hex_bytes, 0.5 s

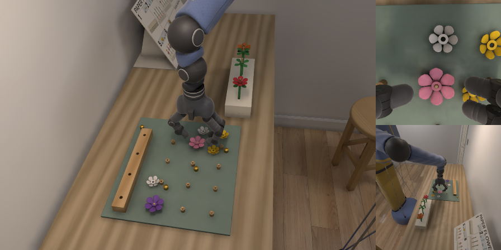R -15 765 703, 1 100 0, 96 -1 -26, 57, tips 0 -40 165, 15 39 167, -15 39 167. Base. Camera 817, -4 71 70, 100 6 0

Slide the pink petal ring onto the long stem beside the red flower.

7E37F68717FA7FF78EAA980083B7C38007C27A88007C37A8800800800
